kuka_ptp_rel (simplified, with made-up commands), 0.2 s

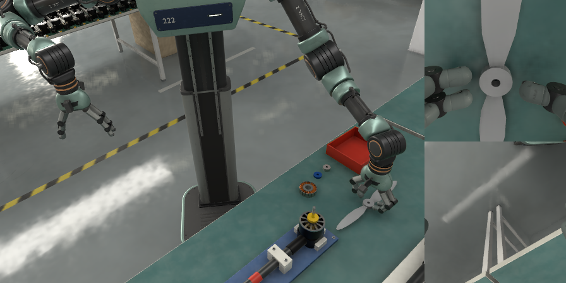R joints -19 80 136 69 -83 -45, 322 -352 294, 0 0 -100, 0 100 0, 126, tips 0 -75 146, 12 74 147, -12 74 147. L joints 17 27 52 27 -72 17, 459 480 17, 0 0 -100, -83 -56 0, 40, tips 0 29 129, 12 -28 131, -12 -28 131. Torso joints 889. Base. Camera 1121 47 868, -77 -3 -64, 4 99 -10

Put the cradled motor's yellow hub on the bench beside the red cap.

R: PTP_REL {A1 0.33, A2 -0.73, A3 -0.11, A4 -0.22, A5 -0.68, A6 -0.32}
L: PTP_REL {A1 -1.55, A2 -0.12, A3 8.48, A4 -0.64, A5 -6.09, A6 3.85}
L: GRIP(39.7)
L: SET_index({index_x 0.0, index_y 1.3, index_z 0.2})
L: SET_middle({middle_x 0.0, middle_y 1.3, middle_z 0.2})
